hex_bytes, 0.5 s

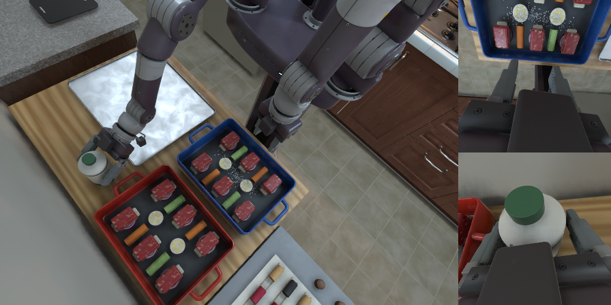R -290 709 246, -57 48 -67, -76 0 65, 94. L 184 542 301, 0 100 0, -61 0 79, 50. Base. Camera 774, 14 90 42, 99 -15 0

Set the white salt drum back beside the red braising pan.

7E17FE75D800800800000800800800800800800778800800800
